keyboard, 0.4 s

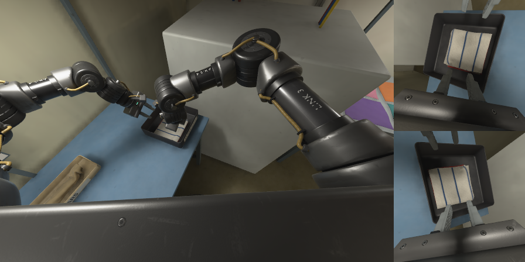R -102 517 387, -13 88 46, 34 -40 85, 35. L -239 518 443, 39 89 23, -34 38 -86, 34. Base. Head -3 57. Camera 670, 0 84 54, 100 0 0

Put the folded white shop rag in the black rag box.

R> d13 r36 s4 k1 j1 z5 L> a10 r36 w8 k2 j1 z6
